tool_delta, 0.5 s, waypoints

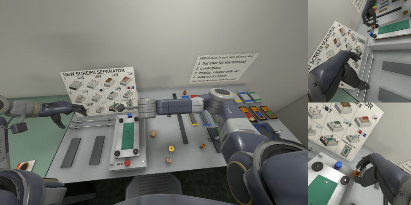R -73 507 328, -11 99 0, -9 -2 100, 24, tips 15 27 125, 24 66 125, 6 66 125, -10 41 58, -22 40 52. L -393 450 247, 0 100 0, -69 0 -72, 86, tips 15 4 125, 23 -97 126, 7 -97 125, -10 -40 66, -22 -39 60. Base. Head -6 52. Camera 622, 0 78 62, 100 0 0

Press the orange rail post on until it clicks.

R504500480501488501502t500500500i500501500m500501500r500500507l501498507 L500500500500500500499t500500500i500500500m500501500r500500500l500500500 B500500500
